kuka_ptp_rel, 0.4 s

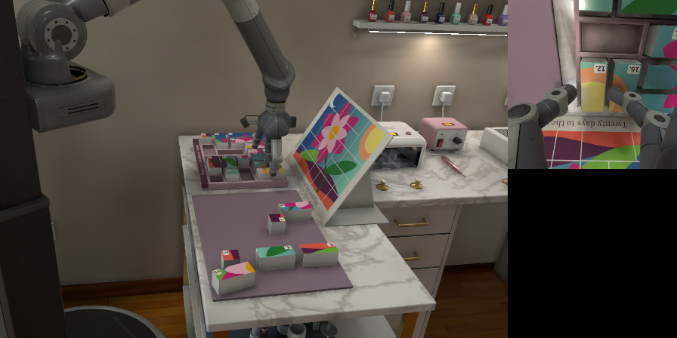R joints 8 59 -12 92 11 37 -96, 620 -168 72, 1 0 -100, 58 82 0, 43, tips 0 -34 176, 30 121 161, 0 32 178, -30 118 162. Torso joints 868. Base. Camera -403 -1050 717, 66 61 -44, 70 -71 6

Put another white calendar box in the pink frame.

PTP_REL {A1 -0.09, A2 -1.39, A3 -0.21, A4 0.73, A5 -0.55, A6 0.76, A7 -0.07}
SET_index({index_x 0.0, index_y 1.6, index_z -1.6})
SET_ring({ring_x 0.0, ring_y 1.3, ring_z -1.4})
